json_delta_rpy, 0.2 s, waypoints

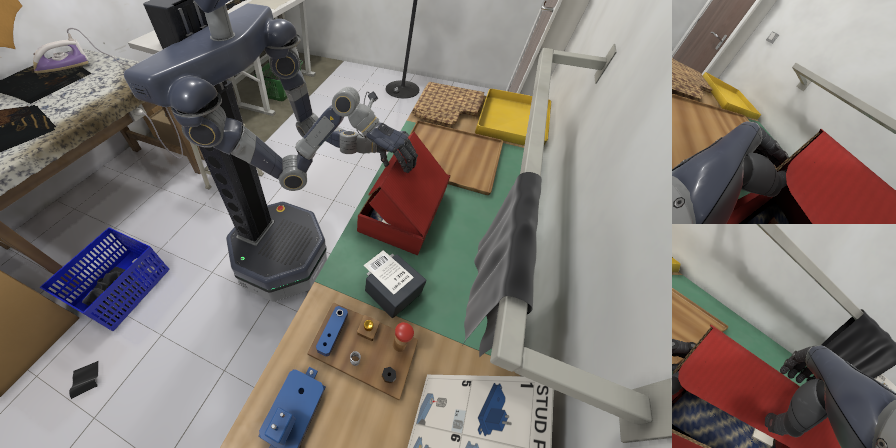R 585 -1 193, 29 -1 -96, 96 -4 29, 61, tips 15 8 124, 21 84 125, 4 85 125, -13 84 121, -27 86 109. L 606 136 141, 92 -39 -9, -40 -89 -20, 0, tips 14 -37 124, 18 -53 126, 5 -51 123, -12 -60 121, -28 -49 109. Base. Camera 740 -731 817, -28 56 -78, 90 43 -2

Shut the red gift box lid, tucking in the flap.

{"right": {"position": {"x": 2.5, "y": 0.6, "z": -4.5}, "rotation": {"roll": 0.0, "pitch": -1.9, "yaw": 0.5}, "grip": 0.51, "thumb": {"thumb_x": 0.0, "thumb_y": 10.0, "thumb_z": 0.0}, "index": {"index_x": 0.0, "index_y": -5.0, "index_z": 0.0}, "middle": {"middle_x": 0.0, "middle_y": -1.9, "middle_z": 0.0}, "ring": {"ring_x": 0.0, "ring_y": -5.9, "ring_z": 0.0}, "little": {"little_x": 0.0, "little_y": -5.7, "little_z": 0.3}}, "left": {"position": {"x": 0.8, "y": 0.5, "z": -0.7}, "rotation": {"roll": 0.1, "pitch": 0.3, "yaw": -0.4}, "thumb": {"thumb_x": -2.8, "thumb_y": -12.3, "thumb_z": -4.1}, "index": {"index_x": 2.0, "index_y": 15.5, "index_z": -6.3}, "middle": {"middle_x": 0.0, "middle_y": 0.8, "middle_z": -0.4}, "ring": {"ring_x": 0.0, "ring_y": -0.6, "ring_z": 0.1}, "little": {"little_x": -0.2, "little_y": -0.1, "little_z": -0.5}}, "base": {"forward": 0.2, "left": 0.1, "turn_left": 0.0}}
